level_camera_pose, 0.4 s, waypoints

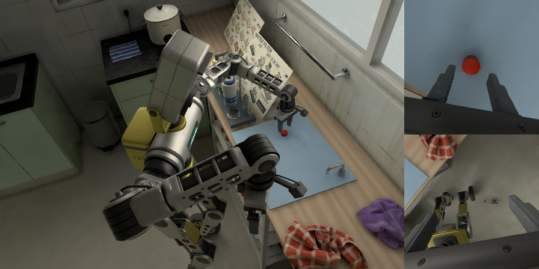R 55 679 368, 0 100 0, -26 0 -96, 110. L 265 1097 1010, 0 100 0, -79 0 -62, 50. Base. Camera 1158, -9 74 67, 99 12 0
R514670342500600500474500404110 L566774502500600500421500438050 B500500500

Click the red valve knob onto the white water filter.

L567784502500600500421500439050
